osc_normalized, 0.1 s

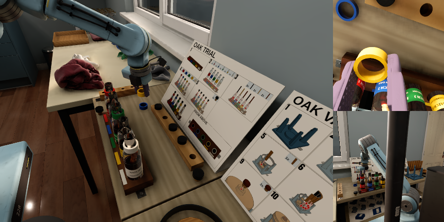R 629 112 129, 15 9 -99, 51 -86 0, 35. Base. Camera 460 -444 477, 33 73 -60, 91 -41 1

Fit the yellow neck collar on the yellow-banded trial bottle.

[-0.039, -0.059, 0.123, 0.000, 0.001, -0.043, 1.00, 0.000, 0.000, 0.000]
